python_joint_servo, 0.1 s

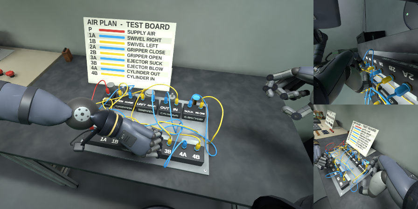R joints 88 125 -70 136 131 -58 8, 295 -326 253, -1 54 -84, 98 16 8, 17, tips 17 25 106, 17 70 107, 6 44 75, -10 40 66, -22 39 60. L joints 108 31 -124 127 -41 13 56, 346 -54 100, 41 -63 -66, 88 47 10, 11, tips 17 -28 106, 17 -66 108, 6 -43 74, -10 -40 66, -21 -39 60. Torso joints 680. Base. Head -12 50. Camera 126 -16 525, 63 -13 -76, -20 -98 0
right.servo_j([1.541, 2.175, -1.218, 2.370, 2.287, -1.005, 0.148])
right.gripper.move(0.017)
right.move_thumb(0.017, 0.025, 0.106)
right.move_index(0.017, 0.070, 0.107)
right.move_middle(0.006, 0.044, 0.075)
right.move_ring(-0.010, 0.040, 0.066)
right.move_little(-0.022, 0.039, 0.060)
left.servo_j([1.893, 0.539, -2.161, 2.221, -0.720, 0.228, 0.981])
left.gripper.move(0.011)
left.move_thumb(0.017, -0.028, 0.106)
left.move_index(0.017, -0.066, 0.108)
left.move_middle(0.006, -0.043, 0.074)
left.move_ring(-0.010, -0.040, 0.066)
left.move_little(-0.021, -0.039, 0.060)
torso.move(0.680)
base.move(0.000, 0.000, 0.000)
head.move(-0.202, 0.869)

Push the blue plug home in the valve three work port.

right.servo_j([1.541, 2.175, -1.217, 2.372, 2.286, -1.004, 0.150])
right.gripper.move(0.018)
right.move_little(-0.021, 0.039, 0.060)
left.servo_j([1.996, 0.688, -2.128, 2.304, -0.675, 0.346, 0.989])
left.move_thumb(0.017, -0.028, 0.107)
left.move_middle(0.006, -0.044, 0.074)
head.move(-0.200, 0.869)
